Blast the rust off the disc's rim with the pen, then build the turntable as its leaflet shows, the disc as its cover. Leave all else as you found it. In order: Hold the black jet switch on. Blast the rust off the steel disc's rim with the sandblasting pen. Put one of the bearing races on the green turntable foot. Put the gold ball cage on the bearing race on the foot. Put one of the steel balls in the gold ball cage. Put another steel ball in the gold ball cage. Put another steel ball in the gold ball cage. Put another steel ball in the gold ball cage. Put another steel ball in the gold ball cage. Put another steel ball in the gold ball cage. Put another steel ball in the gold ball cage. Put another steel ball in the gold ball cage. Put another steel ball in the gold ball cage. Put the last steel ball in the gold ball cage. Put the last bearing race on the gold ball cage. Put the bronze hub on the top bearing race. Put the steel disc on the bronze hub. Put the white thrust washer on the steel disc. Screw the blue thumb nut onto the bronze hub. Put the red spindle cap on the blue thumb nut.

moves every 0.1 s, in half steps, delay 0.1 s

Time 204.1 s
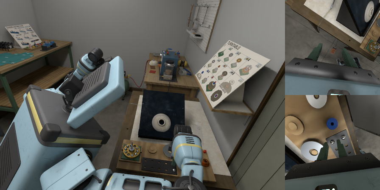C531 R557678382500600500470500405028e544616306 L456619486541590510525499403065e385625502

R500518500
hold
hold
R500500500500500502485
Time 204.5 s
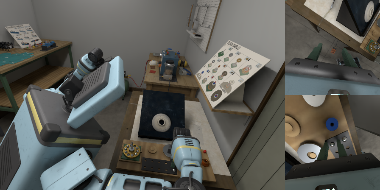C531 R557682382500600500470500405028e544618307 L456619486541590510525499403065e385625502

hold
R500500500500500500500
hold
R500498500
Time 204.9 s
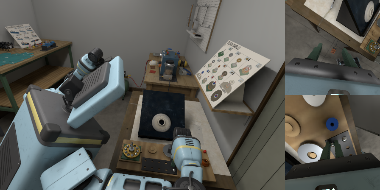C531 R557682382500600500470500405015e544618307 L456619486541590510525499403065e385625502

R496486501500502500500
R487468504500504500500
R476442511500506500500e497472504 Le500498500
R466424516500508500500e495460507
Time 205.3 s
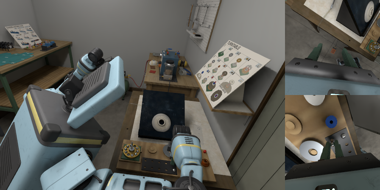C531 R555678383500600500468500405015e544617307 L456619486541591510525499403065e385625502

R451420522500510500500
R436432528500512500500
R419458534500510500500
R408482538500506500500
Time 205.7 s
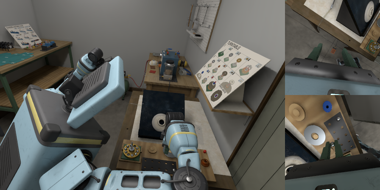C531 R543662388500600500460500408015e543609310 L456619486541590510525499403065e385625502

R404496540500506502500e499480550
R404498540500506502500e496478558
R404498540500504500500e494476562
R404500538500504500500e491480567
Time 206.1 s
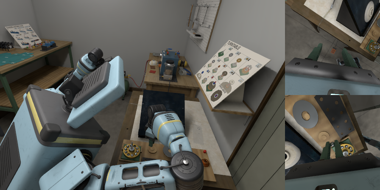C531 R525660395500600500457500410015e542604320 L456619486541590510525499403065e385625502

R410504536500506500500e491486565
R423514532e490490561
R449534521502502502500e494504544
R475550509
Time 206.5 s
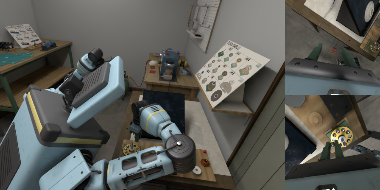C531 R504662404501600499454500411015e540601334 L456619486541591510525499403065e385625502

R492546501
R498532500500500500500
R500514500
hold
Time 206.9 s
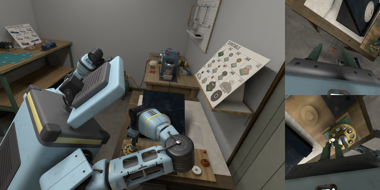C531 R502671404500600500453500412015e541605338 L456619486541590510525499403065e385625502

R502500500
hold
hold
hold
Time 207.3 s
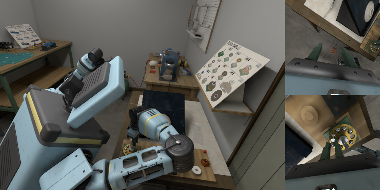C531 R503671404500600500453500412015e541605338 L456619486541590510525499403065e385625502

hold
hold
hold
hold
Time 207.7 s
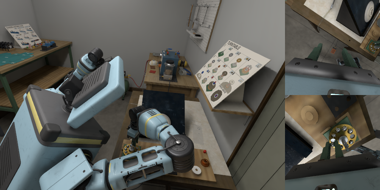C531 R503671404500600500453500412015e541605338 L456619486541590510525499403065e385625502

R498510500
R498520498
R498524498
R500520500500500500504
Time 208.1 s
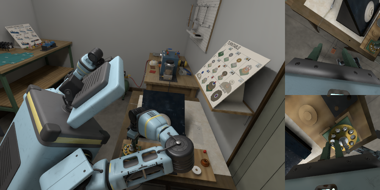C531 R502674404500600500453500412015e541606338 L456619486541590510525499403065e385625502

R500512500
R498502498
R500486498
R500466498
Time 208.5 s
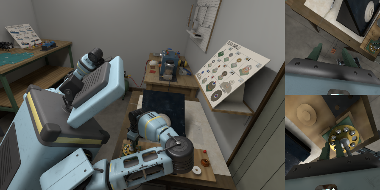C531 R502676404500600500453500411018e542607339 L456619486541591510525499403065e385625502

R500440498e493468489
R507426495500498500503e492462481
R533442480500496500500e500476458
R559468466500494500500
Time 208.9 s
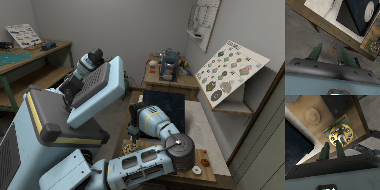C531 R504663403500600500454500411021e540602336 L456619486541590510525499403065e385625502

R579488454500492500500
R590496447500490500500
R594500444498490500500
R592502444498490500504e500520423
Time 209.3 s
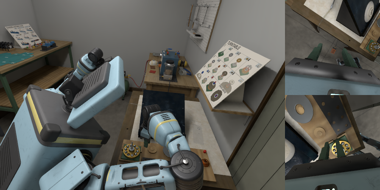C531 R521660393500600500460500408021e542604320 L456619486541590510525499403065e385625502

R592502444500490500500e495516429
R592504444500490500500
R588520445500490500500
R581540450500492498500
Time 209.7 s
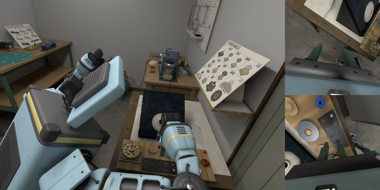C531 R541661381499600500467500406025e542609305 L456619486541590510525499403065e385625502

R566552460498496498500
R548556472
R531544482
R518528488
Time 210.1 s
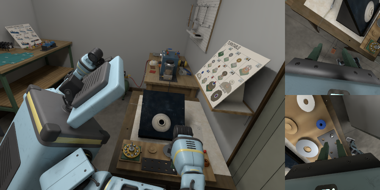C531 R554672373499600499470499405025e541615297 L456619486541590510525499403065e384625502

R506512497
R500504500
Re498494498
hold
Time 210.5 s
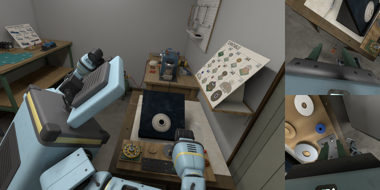C531 R555675372500600499470499405025e541617296 L456619486541590510525499403065e385625502

hold
hold
hold
hold
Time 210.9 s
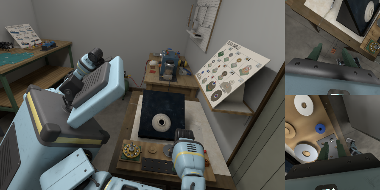C531 R555675372500600500470500405025e541616296 L456619486541590510525499403065e385625502

hold
hold
hold
R502516502500498500500
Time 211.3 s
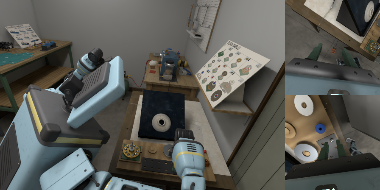C531 R555675372500600500470500405025e541616296 L456619486541590510525499403065e385625502

R502532502
R502536502
R502528500
R500514500502500500500
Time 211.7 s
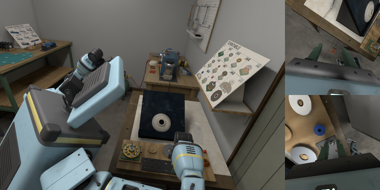C531 R556680373500600499470499404025e541618297 L456619486541591510525499403065e385625502

R500506500
hold
R500500500500500500487
hold
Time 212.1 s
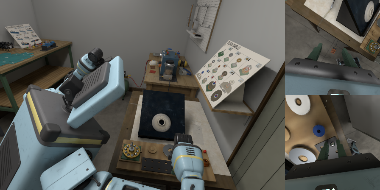C531 R556682373500600500470500404025e541619297 L456619486541590510525499403065e385625502

hold
hold
R500498500
R496484501500502500500
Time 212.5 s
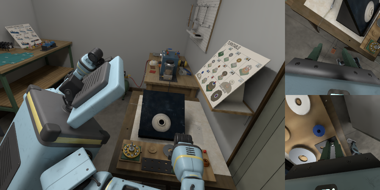C531 R556682373500600500470500404015e541619297 L456619486541590510525499403065e385625502

R490466503500504500500
R479438505500506500500e496474499
R468414510500508500500e496462503
R456406512500508500500e496462512
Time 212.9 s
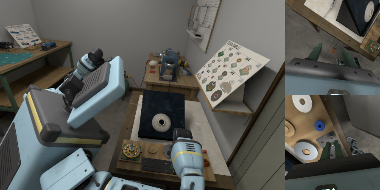C531 R552672373500600500467500406015e541616297 L456619486541591510525499403065e385625502

R444414515500510500500e496462514
R427438520500510500500
R408464526500508502500
R398486527498506502500
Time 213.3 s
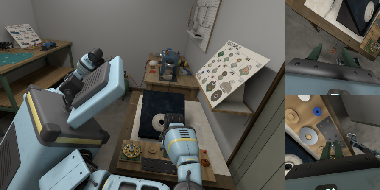C531 R539656377500600501461501408015e540608299 L456619486541590510525499403065e385625502

R396496526
R395500528500504500500e502470547
R395500528502506500500
R395500528500506502500
